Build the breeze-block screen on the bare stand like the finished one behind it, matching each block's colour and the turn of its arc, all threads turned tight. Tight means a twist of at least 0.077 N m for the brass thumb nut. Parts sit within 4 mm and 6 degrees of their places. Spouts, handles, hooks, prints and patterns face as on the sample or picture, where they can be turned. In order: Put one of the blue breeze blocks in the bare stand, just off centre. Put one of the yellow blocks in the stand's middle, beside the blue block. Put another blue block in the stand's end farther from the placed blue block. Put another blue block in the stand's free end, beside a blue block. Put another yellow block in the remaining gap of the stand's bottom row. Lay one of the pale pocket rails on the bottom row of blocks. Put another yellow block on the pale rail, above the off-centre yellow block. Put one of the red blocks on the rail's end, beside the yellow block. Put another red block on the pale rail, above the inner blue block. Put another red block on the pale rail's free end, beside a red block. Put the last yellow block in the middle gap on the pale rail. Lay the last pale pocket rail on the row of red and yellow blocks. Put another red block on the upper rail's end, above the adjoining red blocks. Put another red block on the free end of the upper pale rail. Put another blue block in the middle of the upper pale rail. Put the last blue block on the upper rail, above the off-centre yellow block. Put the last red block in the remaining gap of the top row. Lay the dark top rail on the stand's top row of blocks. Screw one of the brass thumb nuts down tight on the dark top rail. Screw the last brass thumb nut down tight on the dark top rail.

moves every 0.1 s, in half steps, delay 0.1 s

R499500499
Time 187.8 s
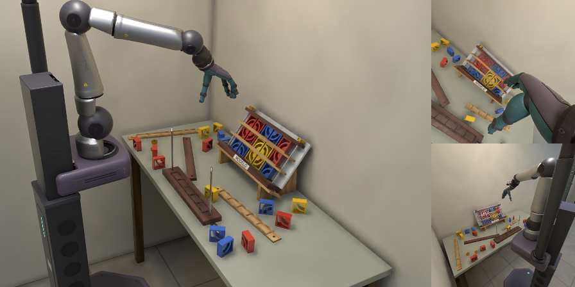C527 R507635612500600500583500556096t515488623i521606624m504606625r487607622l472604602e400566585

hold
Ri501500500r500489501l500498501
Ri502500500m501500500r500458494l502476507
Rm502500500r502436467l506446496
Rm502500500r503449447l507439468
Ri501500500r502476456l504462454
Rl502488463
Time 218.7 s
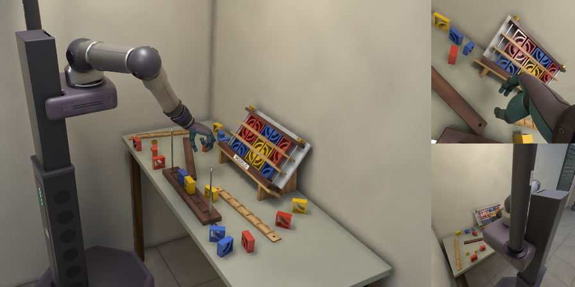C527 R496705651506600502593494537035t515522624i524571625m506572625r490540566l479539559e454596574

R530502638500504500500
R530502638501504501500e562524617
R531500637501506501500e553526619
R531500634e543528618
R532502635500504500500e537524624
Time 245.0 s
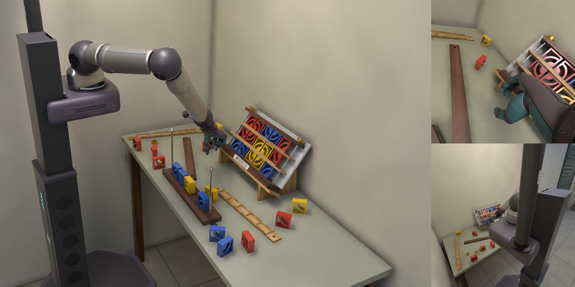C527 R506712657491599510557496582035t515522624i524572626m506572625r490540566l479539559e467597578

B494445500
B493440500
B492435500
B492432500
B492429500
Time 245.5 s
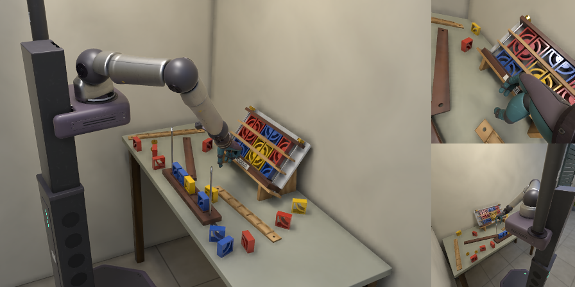C527 R520712630491599511557496582035t515522624i524572626m506572625r490540566l479539559e480597552

B492427500
B492426500
B492426501
B492428501
B492431500
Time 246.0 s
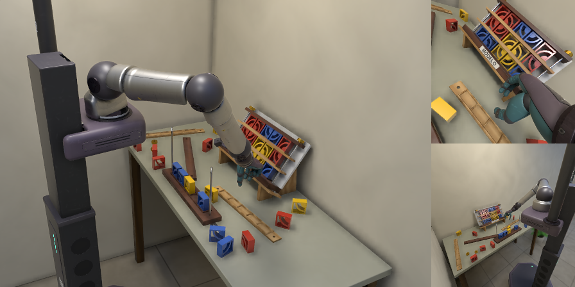C527 R538712597491599511557496582035t515522624i524572626m506572625r490540566l479539559e498597519

B492435500
B493440500
B494445500
B494451500
B495458500
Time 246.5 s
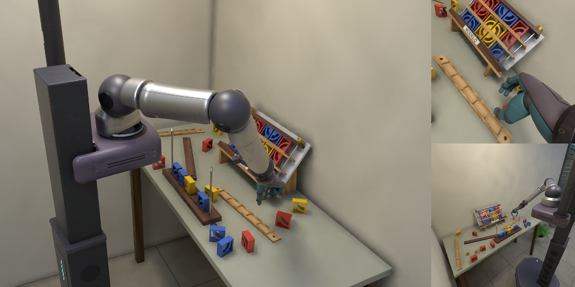C527 R553712568491599511557496582035t515522624i524572626m506572625r490540566l479539559e514597490

B496466500
B497474500
B498482500
hold
hold
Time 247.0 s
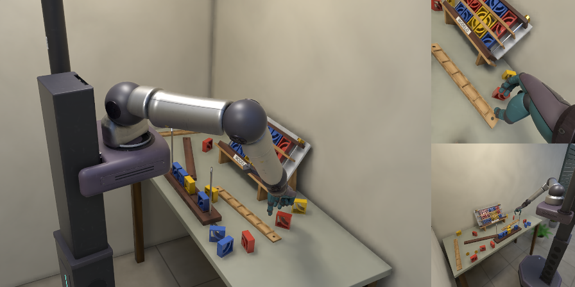C527 R559712555491599511557496582035t515522624i524572626m506572625r490540566l479539559e521597475

hold
hold
hold
hold
hold
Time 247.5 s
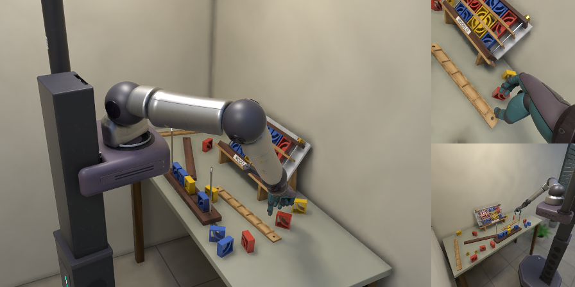C527 R559712556491599511557496582035t515522624i524572626m506572625r490540566l479539559e521597475

hold
R503498508499496499500
R511496521499492499500
R529494542497482495500
R548494567497476495500
R566492585497470492500
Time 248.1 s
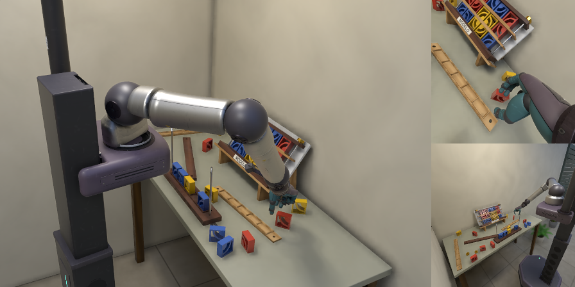C527 R561712558492599510554496584035t515522624i524572626m506572625r490540566l479539559e523598477

R578492599497468492500
R586496603495466490500
R585504600496468489500
R576516589498468490500
R562526571498472490500
